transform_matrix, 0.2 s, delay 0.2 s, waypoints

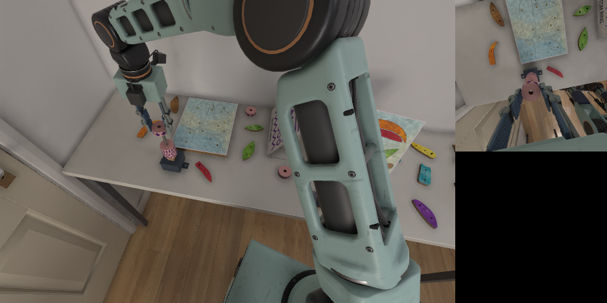R 274 522 223, 0 1 -100, 29 -96 -1, 45. Base. Camera -17 165 721, 49 23 -84, 43 -90 0
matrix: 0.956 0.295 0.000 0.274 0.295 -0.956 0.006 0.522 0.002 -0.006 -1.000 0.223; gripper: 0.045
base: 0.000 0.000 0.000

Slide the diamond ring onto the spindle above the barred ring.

matrix: 0.955 0.297 -0.008 0.274 0.297 -0.955 0.006 0.522 -0.005 -0.008 -1.000 0.208; gripper: 0.039
